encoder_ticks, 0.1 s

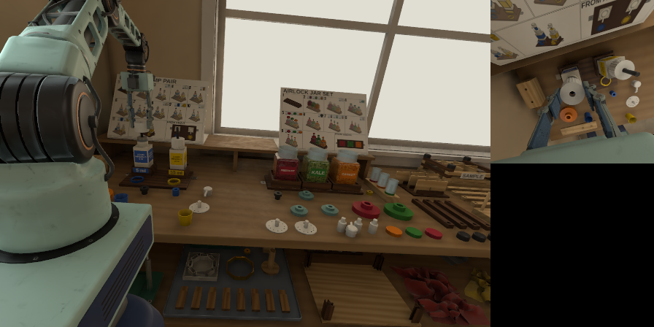R joints -17 54 -12 49 9 78 9, 675 132 1083, 0 -1 -100, -1 -100 1, 49. Torso joints 443. Base. Camera -259 -239 1289, 94 -5 -35, -2 -100 8
1859,2663,1916,2600,2149,2940,2146,49,443,0,0,2048

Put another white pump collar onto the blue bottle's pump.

1858,2665,1917,2607,2149,2931,2146,40,443,0,0,2048
